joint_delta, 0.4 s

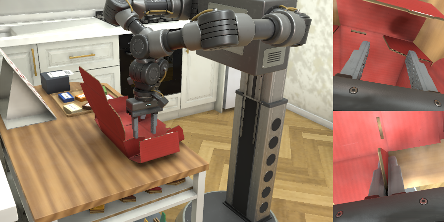R joints 96 7 -123 122 -68 -25 24, 438 -117 31, 29 -5 -96, -3 -100 4, 2. L joints 98 12 -112 85 -70 9 72, 562 114 90, 1 0 -100, 100 -4 1, 55. Torso joints 781. Base. Camera 1123 1066 657, -51 -76 -41, -83 56 1

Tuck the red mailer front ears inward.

R509505525352515753319498 L497498498494500504495499 B500500500
